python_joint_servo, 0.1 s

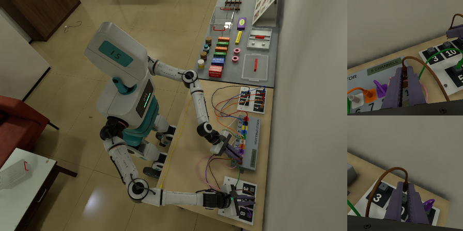R joints 87 46 -102 60 -73 26 -14, 755 -333 83, 73 26 -63, 34 -94 0, 11. L joints 89 -9 -102 59 -133 54 72, 675 -147 105, 74 -22 -64, -28 -96 0, 11. Torso joints 309. Base. Camera 594 -499 1129, -28 45 -85, 95 28 -17
right.servo_j([1.516, 0.802, -1.789, 1.047, -1.279, 0.455, -0.242])
right.gripper.move(0.011)
left.servo_j([1.550, -0.151, -1.779, 1.034, -2.325, 0.935, 1.257])
left.gripper.move(0.011)
torso.move(0.309)
base.move(0.000, 0.000, 0.000)

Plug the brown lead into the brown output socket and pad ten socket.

right.servo_j([1.509, 0.808, -1.791, 1.057, -1.283, 0.447, -0.240])
right.gripper.move(0.000)
left.servo_j([1.542, -0.149, -1.785, 1.042, -2.333, 0.938, 1.268])
left.gripper.move(0.000)
